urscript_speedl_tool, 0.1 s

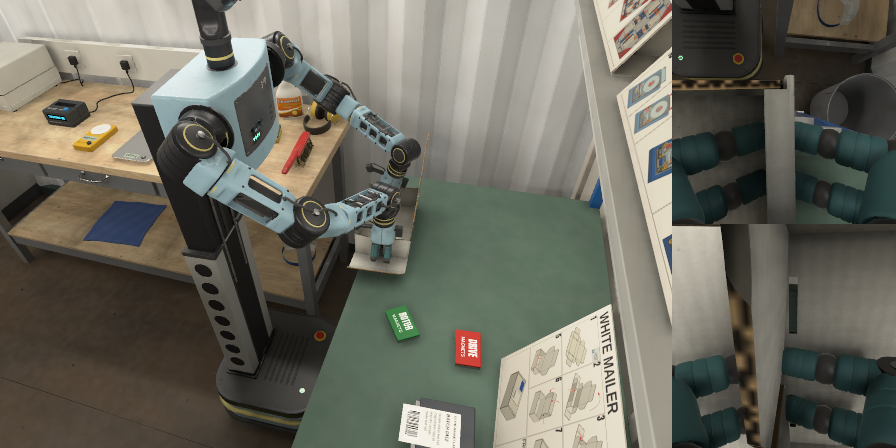R 79 993 934, -2 100 -8, 24 8 97, 0, tips 18 -9 106, 19 4 104, -19 6 104, -19 -6 105. L 90 977 1182, -32 94 15, 26 -7 96, 5, tips 19 7 106, 19 -14 106, -19 -15 106, -19 7 106. Base. Camera 1846, -4 67 74, 100 6 0

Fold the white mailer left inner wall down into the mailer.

speedl(in_tool([0.000, 0.000, 0.000, 0.00, 0.00, 0.00]), a=5) # right
rq_move(255) # right
set_thumb([0.000, 0.000, 0.000]) # right
set_index([0.000, 0.000, 0.000]) # right
set_middle([0.000, 0.000, 0.000]) # right
set_ring([0.000, 0.000, 0.000]) # right
speedl(in_tool([-0.001, 0.026, 0.006, -0.29, 0.00, 0.01]), a=5) # left
rq_move(239) # left
set_thumb([0.000, 0.000, 0.000]) # left
set_index([0.000, 0.000, 0.000]) # left
set_middle([0.000, 0.010, 0.000]) # left
set_ring([0.000, 0.000, 0.000]) # left
set_base([0.000, 0.000, 0.00])
